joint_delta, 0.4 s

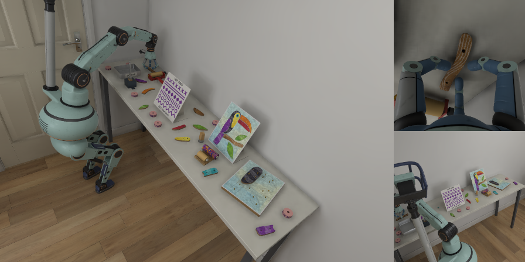R joints -11 47 52 -2 69 21, 625 120 9, 0 0 -100, 99 -17 0, 35, tips 0 -26 133, 22 13 133, -23 12 133. Torso joints 157. Base. Camera -633 -1353 981, 63 45 -63, 67 -73 15

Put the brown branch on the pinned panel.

R500504503500493500499t500500500i500500500m500500500 B500500500
